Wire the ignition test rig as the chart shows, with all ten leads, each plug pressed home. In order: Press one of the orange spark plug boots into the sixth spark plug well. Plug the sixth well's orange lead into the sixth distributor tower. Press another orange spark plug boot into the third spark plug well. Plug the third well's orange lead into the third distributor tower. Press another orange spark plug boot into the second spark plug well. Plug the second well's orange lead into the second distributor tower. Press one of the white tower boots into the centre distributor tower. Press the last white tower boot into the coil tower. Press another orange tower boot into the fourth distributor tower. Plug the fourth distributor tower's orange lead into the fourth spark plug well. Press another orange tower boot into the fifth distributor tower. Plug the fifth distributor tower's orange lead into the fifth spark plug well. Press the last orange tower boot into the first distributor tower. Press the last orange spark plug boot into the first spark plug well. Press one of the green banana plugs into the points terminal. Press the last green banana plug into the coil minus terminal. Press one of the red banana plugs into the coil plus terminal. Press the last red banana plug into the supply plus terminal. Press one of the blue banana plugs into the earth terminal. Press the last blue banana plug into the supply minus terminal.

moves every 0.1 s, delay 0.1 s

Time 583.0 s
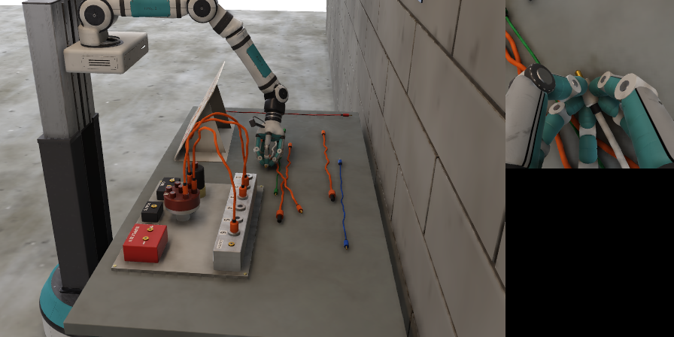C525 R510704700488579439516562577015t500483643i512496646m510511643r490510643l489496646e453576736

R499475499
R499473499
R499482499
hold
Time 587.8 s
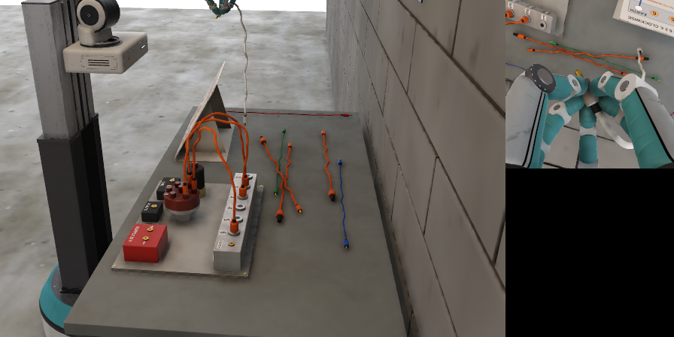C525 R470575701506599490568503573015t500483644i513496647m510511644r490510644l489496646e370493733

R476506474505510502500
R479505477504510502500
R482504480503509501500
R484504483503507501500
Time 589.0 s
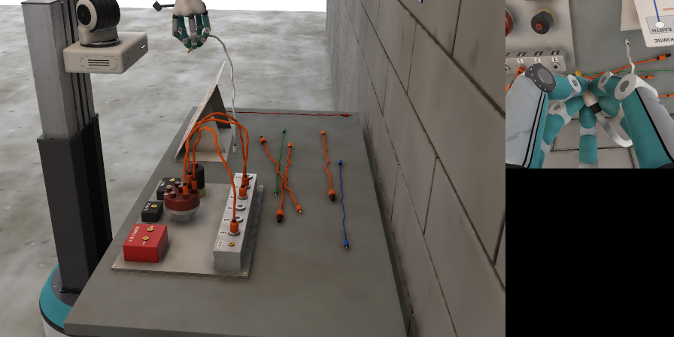C525 R451601676513599503588487546015t500483644i513496647m510511644r490510644l489496646e371494729

R484542466503509488500
R484540464502508488500
R484538462502508488500
R483537462502509488500
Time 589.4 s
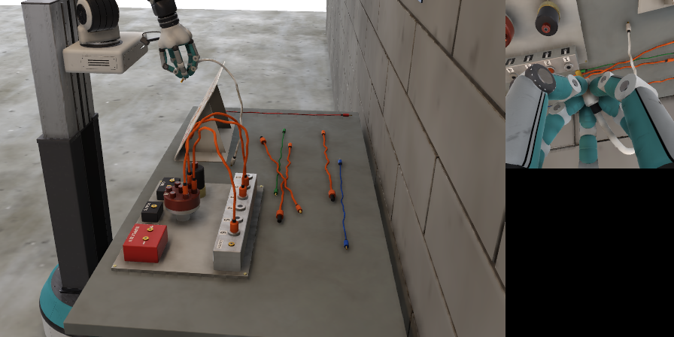C525 R446617663528596505589472535015t500483644i513496647m510511644r490510644l489496646e376495722

R482536461502509488500
R481535460502508488500
R482534460502508488500
R482534460502509488500
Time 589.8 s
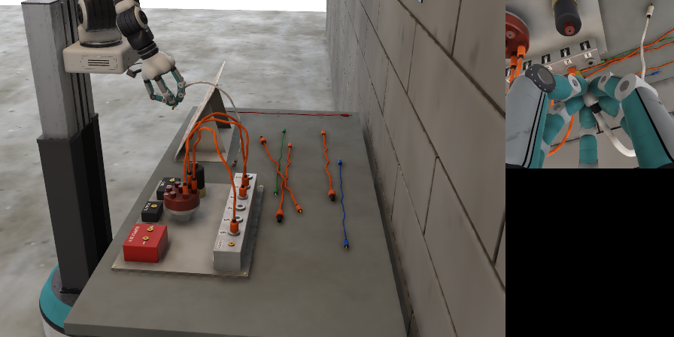C525 R439633646545589504587455523015t500483644i513496647m510511644r490510644l489496646e380500704

R483534459502509488500
R484534459502509488500
R487534459502509489500
R490535460502508489500m487486488r512485488l522509484
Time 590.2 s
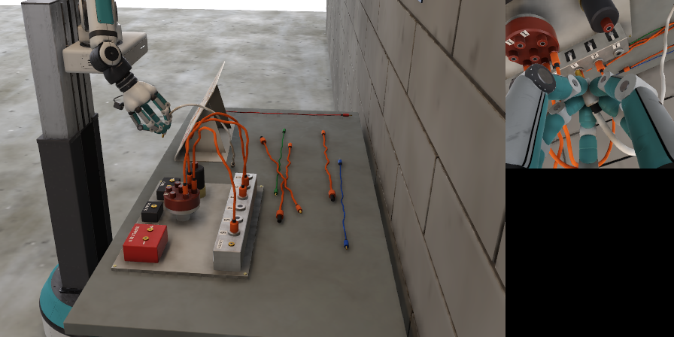C525 R431649626561579501579439508015t500483644i513496647m510511644r490510644l489496646e379516677

R497535460502508488500
R502533464502508488500
R503520478501506493500
R502506493
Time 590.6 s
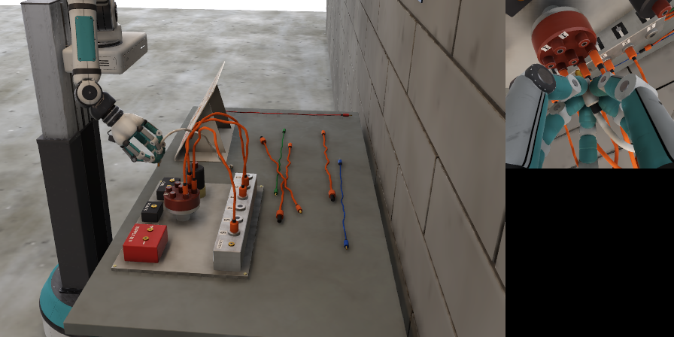C525 R430664610573568496568427497015t500483644i513496647m510511644r490510644l488496646e376533662

hold
hold
hold
hold
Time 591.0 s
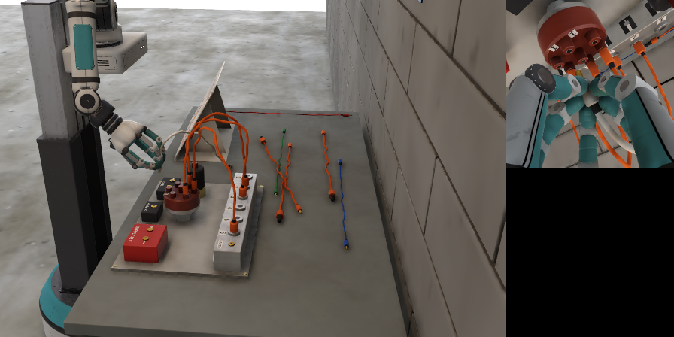C525 R431664609573568495568427497015t500483644i513496647m510511644r490510644l488496646e377533662

R501499501
R502499502
hold
hold
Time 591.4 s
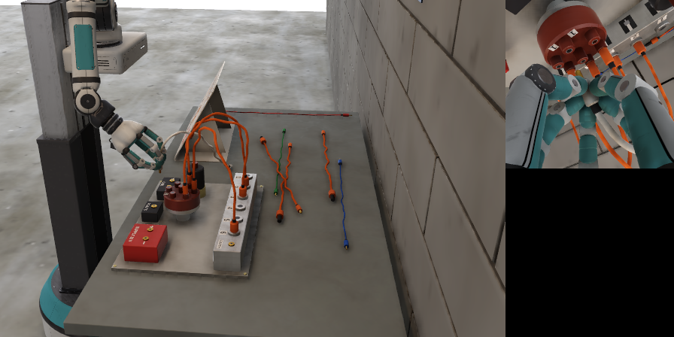C525 R431664609573568495568427497015t500483644i513496647m510511644r490510644l488496646e377533662

hold
hold
R517507495500501497500
R534513491501502496500
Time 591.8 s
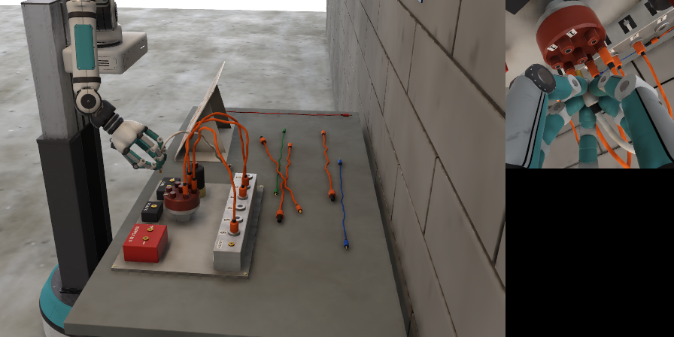C525 R431664609573568495568427497015t500483644i513496647m510511644r490510644l488496646e377533662

R536513492501502497500
R528507496
R515502500
hold
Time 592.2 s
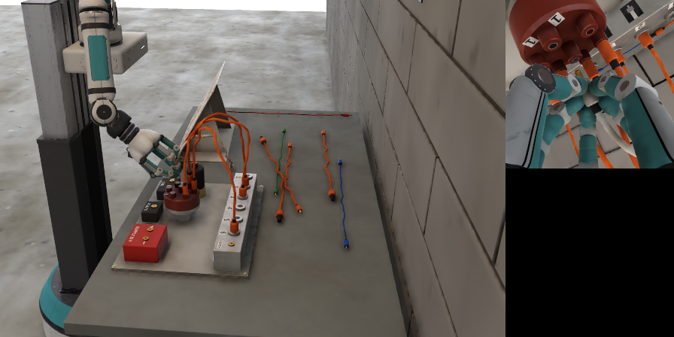C525 R445669606576565494565424494015t500483644i513496647m510511644r490510644l488496646e384540659

hold
R499499501
hold
hold
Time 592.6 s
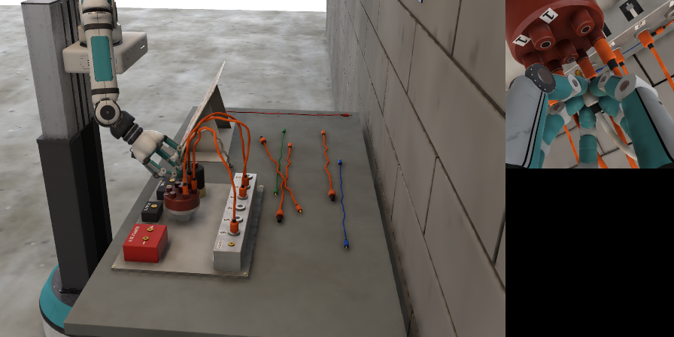C525 R446669606576565494564424494015t500483644i513496647m510511644r490510644l488496646e385540659

hold
R499499502
hold
R499499501
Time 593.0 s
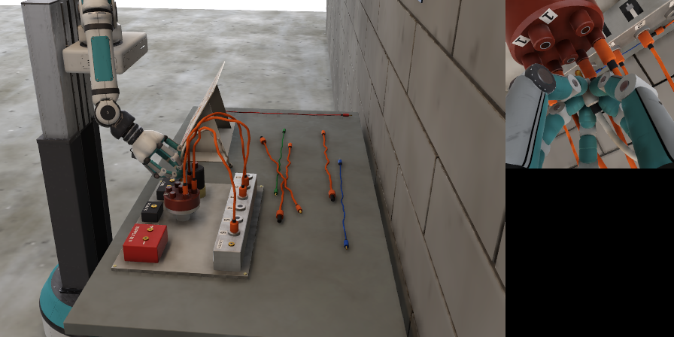C525 R446670606576565494564424494015t500483644i513496647m510511644r490510644l488496646e385540659

hold
hold
R499502501t500517489i469511474m482478479r518478478l531511474
R499505501500501500500t500520486i465512469m479475475r520475473l535512468
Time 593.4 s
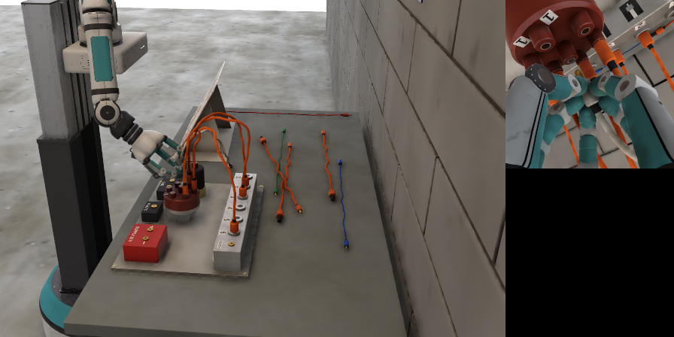C525 R446670606576565494564424494015t500483644i513496646m510511643r490510644l489496646e385541659

R499505501t500521486i464512468m479475474r520474473
R499504501t500521485r520475474
R499504501m479476475l535513468
R499504501
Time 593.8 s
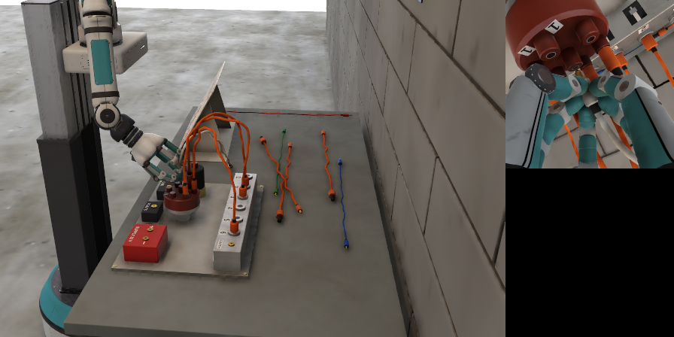C525 R446672606576565493564424494014t500483644i512496646m510510643r490509643l489495646e385542658

R500503501
R500503501
R500504501
R500506501
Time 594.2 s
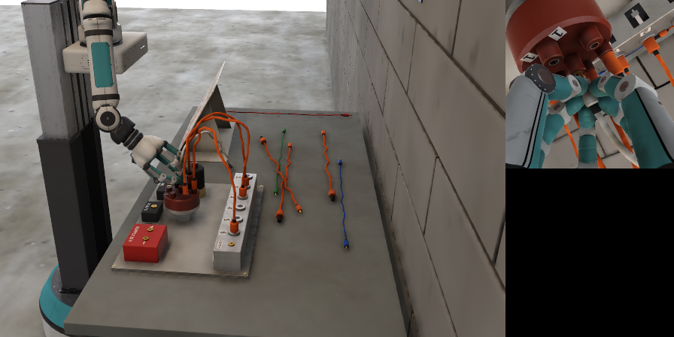C525 R446674606576565493564424494014t500483644i512496646m510510643r490509643l489496646e386544657

R500507501
R501508501
R501509501
R501510501
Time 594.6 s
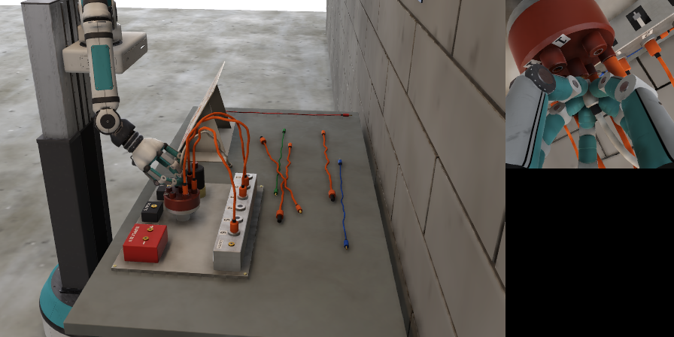C525 R446675606576564493564423494015t500483643i512497646m510511643r489510643l489496646e386545657

hold
Ri464511468m480475475r521476475l535511468
hold
hold
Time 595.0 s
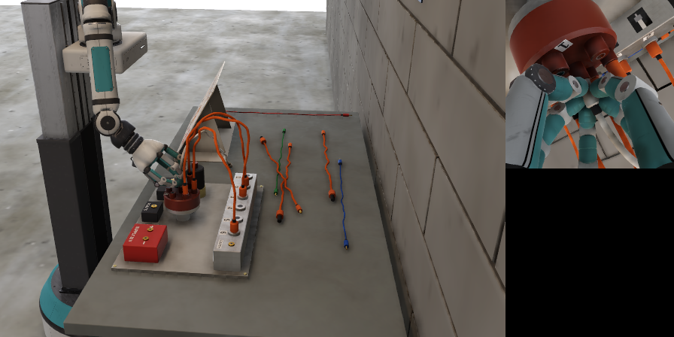C525 R446676606576564493564423494015t500484643i512497646m510511643r490510643l489496646e386546656

hold
R500502501t500517489i468509474m482478480r518478479l531510474
R500499501t500508496i485504491m492490493r508490493l514505491
R499498501t500500499i500501500m500500501r500500501l500501500
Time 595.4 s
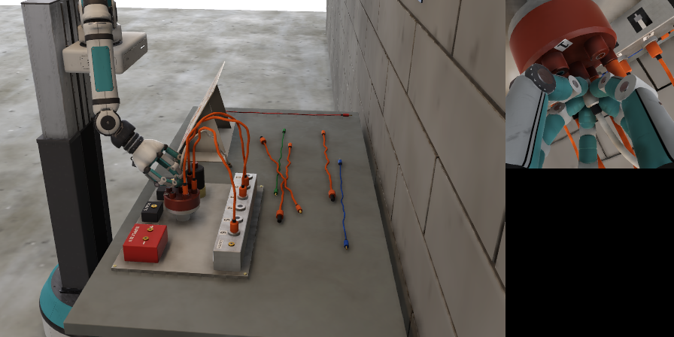C525 R446676606576565493564424494015t500483643i513497646m510511643r490510643l489496646e386546656

Rt500500499i500501500m500501500r500501500l500501500
R495495501t500499499i500501499r500500499l500500499
R491491502t500499500i500500499m500500499r500500499l500500499
R486487502t500497500i501500498m501501499r499501499l498500499
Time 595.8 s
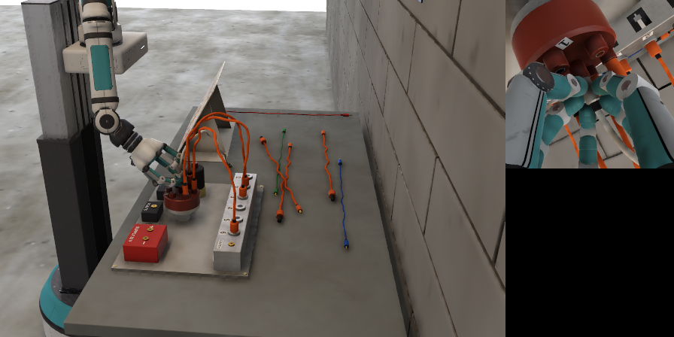C525 R444674606576565493564424494018t500482643i514497647m512513644r489511644l488496646e385544657

R482485503t500499500i502499499m500501499r499502500
R479481503t500498501i503498500m501503500r498504501l496499500
R478481503t500497503i506497501m501504502r498505502l493497501
R486487502i507497501m501505503r498505503l492497501
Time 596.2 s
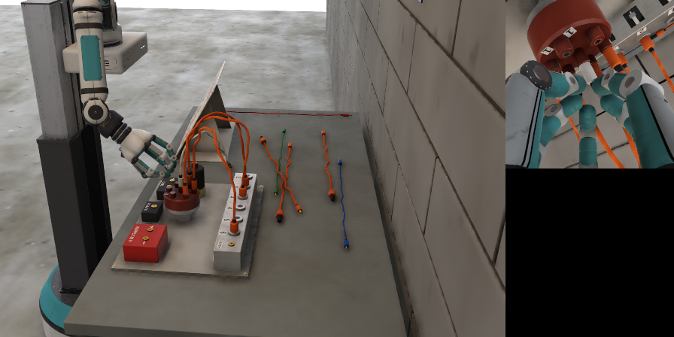C525 R436667607576565493564424494024t500479644i517495646m513515644r487515644l483495646e379537659

Rt500497502m501504502r499504502
R500500501m501503501r499503501
hold
R499497501t500498500i502499500m502502500r499503500l498499500
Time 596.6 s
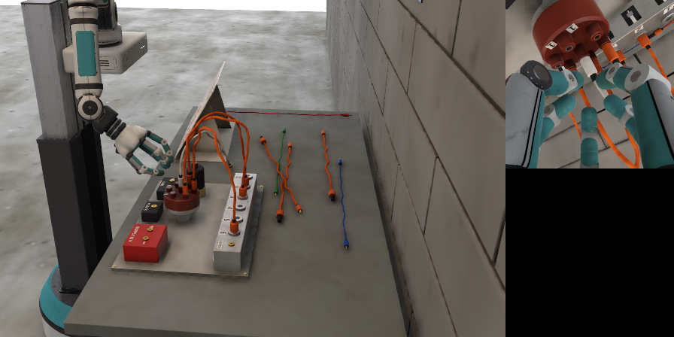C525 R435666607576565493564424494031t500476646i523493647m514519646r486519646l478493647e378537660

R496484503502502500500i502499500l498499500
R493471506506505500500
R496463510510507501500
R502462514514508502500t500499501m500501501
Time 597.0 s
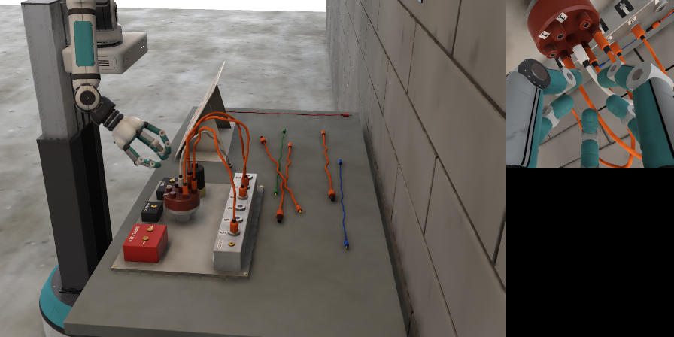C525 R433658608575565493564425486035t500475646i524492647m515520646r485521646l476492647e377531663

R507462516516509503500
R510462517516509503500
R513465521516508503500
R514470525516507504500
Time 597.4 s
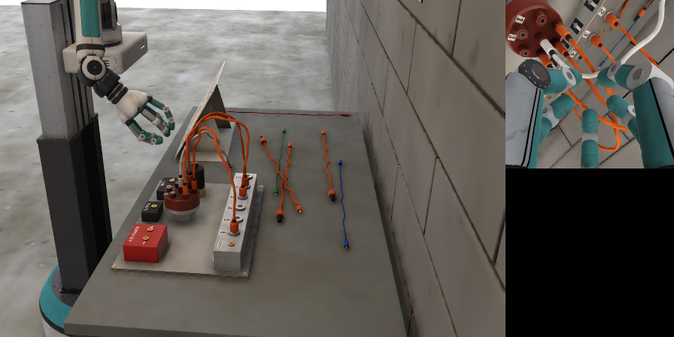C525 R437641617571570500563435458036t500474647i525492647m515521647r485521646l476492647e378516677

R516476529516507506500
R518481531516507507500
R520485533516506507500
R520489534516506507500
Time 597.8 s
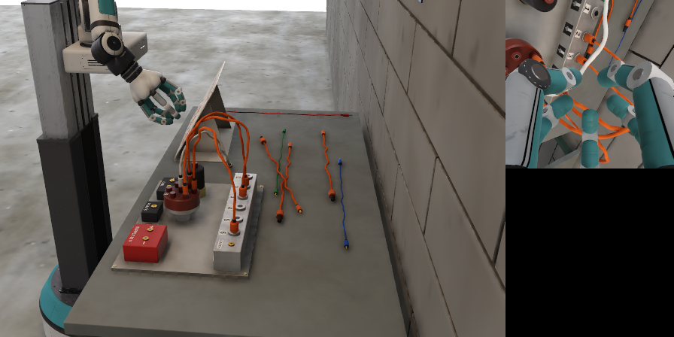C525 R443633628565575508563451440036t500474647i525492647m515521647r485521646l476492647e380510685

R520492534515507509500
R520493535514507510500
R520495536513506511500
R521497537513506512500
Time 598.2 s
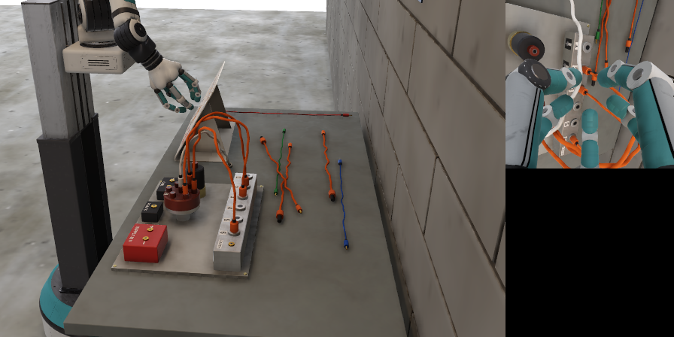C525 R451630643556581519562474426036t500474647i525492647m515521647r485521646l476492647e384506693

R521499537512507512500
R521500537511508513500
R521503537509508514500
R522505537508508514500
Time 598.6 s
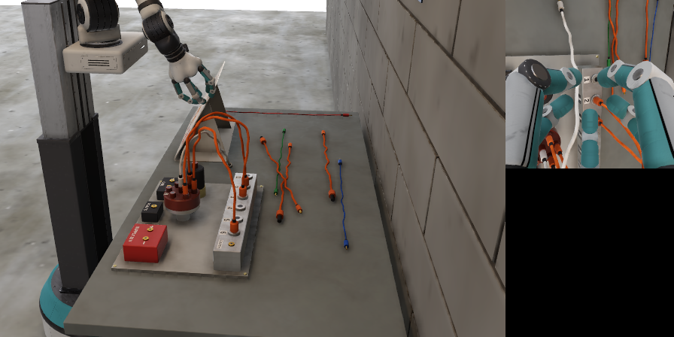C525 R460630659542587527555499417036t500474647i525492647m515521647r485521646l476492647e390504700

R521509536507508515500
R520512535506508515500
R519516532504509515500
R517520530503509516500
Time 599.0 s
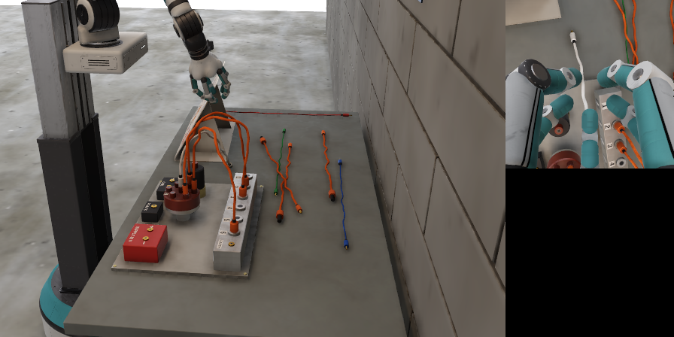C525 R469635675525592531543518412036t500474647i525492647m515521647r485521646l476492647e398506703

R515523526502510515500
R512526522501511515500
R509528518500512514500
R508530515499512513500
